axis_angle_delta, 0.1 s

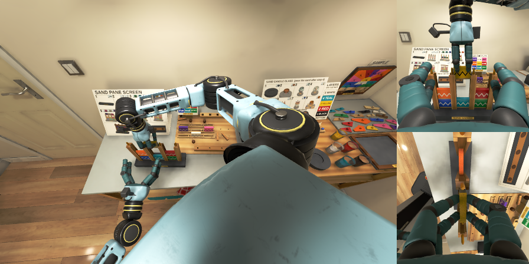R 473 -138 225, 0 -6 -100, 66 -75 4, 7, tips 19 -11 130, 19 12 131, -19 11 130, -19 -11 130. L 398 -53 249, 65 -75 9, -76 -66 0, 110, tips 19 63 131, 19 -63 131, -19 -63 131, -19 63 131. Base. Head -49 55. Camera 102 -53 761, 37 -43 -82, -75 -66 0

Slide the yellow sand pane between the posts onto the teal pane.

right position: -0.2 -0.3 -4.4; rotation: 0.70 -0.71 0.00 2.3; gripper: 0.0; thumb: 0.0 1.0 -0.4; index: 0.0 -1.6 -0.7; middle: 0.0 -1.5 -0.7; ring: 0.0 1.5 -0.7
left position: 0.0 -0.1 0.0; rotation: 0.91 -0.35 0.21 0.1; gripper: 11.0; index: 0.0 0.0 0.0; middle: 0.0 0.0 -0.1; ring: 0.0 0.0 0.0
base: 0.0 0.0 0.0
